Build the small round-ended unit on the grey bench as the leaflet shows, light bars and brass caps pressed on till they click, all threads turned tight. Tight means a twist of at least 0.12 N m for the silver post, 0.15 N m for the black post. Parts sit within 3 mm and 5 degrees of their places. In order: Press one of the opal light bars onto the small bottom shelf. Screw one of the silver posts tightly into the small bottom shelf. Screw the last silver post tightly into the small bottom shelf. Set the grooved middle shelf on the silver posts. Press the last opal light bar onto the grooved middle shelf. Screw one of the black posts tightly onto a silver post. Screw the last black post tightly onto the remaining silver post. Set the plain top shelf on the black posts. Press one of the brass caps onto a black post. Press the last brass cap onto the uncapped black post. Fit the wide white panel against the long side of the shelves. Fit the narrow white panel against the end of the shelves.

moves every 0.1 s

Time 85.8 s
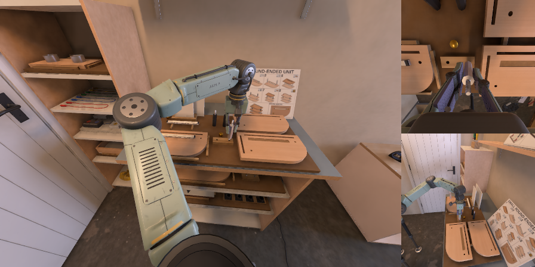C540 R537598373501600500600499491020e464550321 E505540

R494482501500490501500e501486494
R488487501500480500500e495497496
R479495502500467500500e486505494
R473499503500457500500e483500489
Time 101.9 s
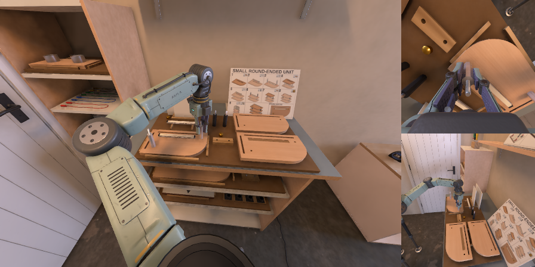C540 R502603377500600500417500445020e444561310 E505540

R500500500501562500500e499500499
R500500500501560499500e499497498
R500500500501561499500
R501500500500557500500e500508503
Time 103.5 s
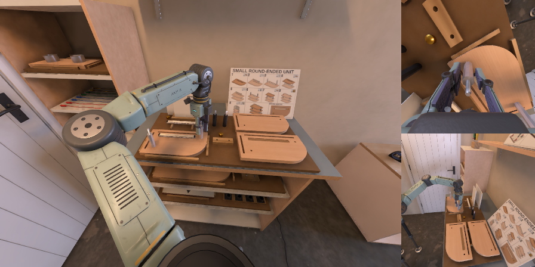C540 R502602377501600500451501413031e444555308 E505540

R500500500499441500500
R500500500500439500500e501496499
R500500500500439500500
R499500500500439499500e499503501
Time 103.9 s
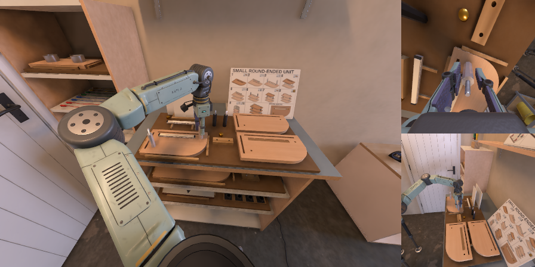C540 R502602377500600500538500408031e445551307 E505540

R500500500500440499500
R500500500499440500500
R500500500499439500500e501500501
R500500500500439500500
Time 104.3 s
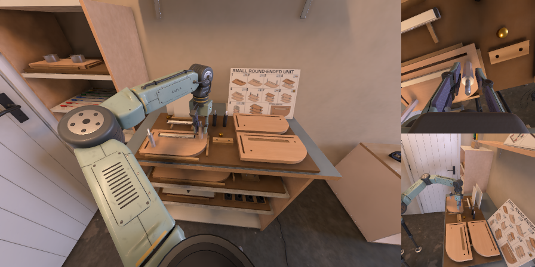C540 R502602377501600500596499472031e445551307 E505540

R500500500500440500500e499504501
R500499500500440500500
R500500500500440499500e500499500
R500500500499440500500e500500500
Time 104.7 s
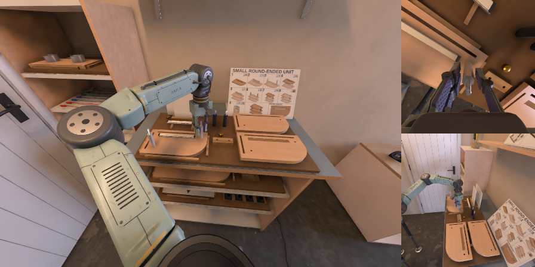C540 R502602377501600500582499557031e445551307 E505540

R500500500499440500500
R500501500500440500500e499502500
R500500500500439500500
R500500500500447499469
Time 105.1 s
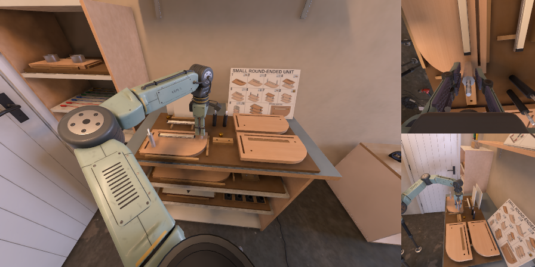C540 R502603377501600500508500600031e445551307 E505540

R500499500500489500500
R500500500500535500500e498509503
R500501500500556500500
R500501500500561500500e497514504
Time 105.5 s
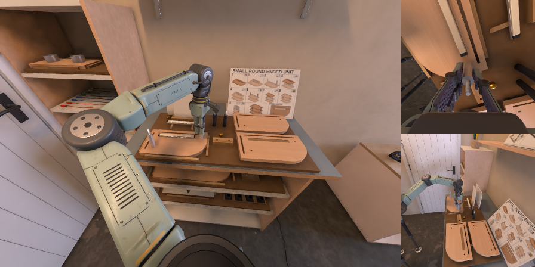C540 R502602377501600500553500585021e444554308 E505540

R500501500501560500500
R500501500501560500500e498514504
R500501500500561500500
R500501500500560500500e499512504
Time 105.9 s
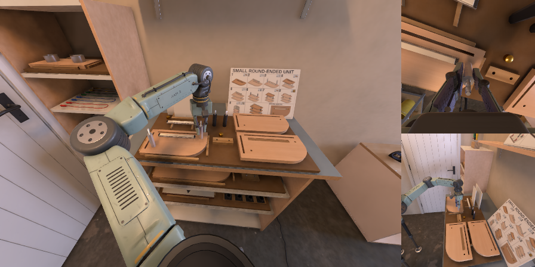C540 R502602377501600500599499512020e444560310 E505540

R500501500500561500500
R500501500501560500500e499500499
R500501500501560500500e500495498
R500501500501560500500
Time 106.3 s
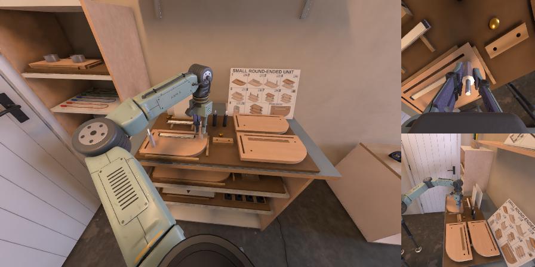C540 R502602377501600500579499439020e444561310 E505540

R500501500501561501500e500499500
R500501500501561500500e500494498
R500501501501560500500
R500501501501560500500e500506502
